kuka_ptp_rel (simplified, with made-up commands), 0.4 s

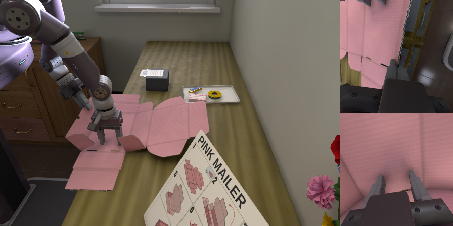R joints -15 54 34 65 1 27 -77, 487 -74 795, 0 1 -100, 100 0 0, 55. L joints -21 36 52 114 1 -58 -73, 351 82 833, 54 -19 -82, -83 -1 -55, 6. Torso joints 758. Base. Camera 747 -734 1383, -5 82 -57, 100 6 -1

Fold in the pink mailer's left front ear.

R: PTP_REL {A1 0.56, A2 -2.09, A3 0.45, A4 1.62, A5 0.04, A6 -0.04, A7 -0.60}
R: GRIP(55.0)
L: PTP_REL {A1 -2.04, A2 -0.04, A3 -0.10, A4 -0.06, A5 1.44, A6 0.18, A7 0.87}
L: GRIP(0.0)
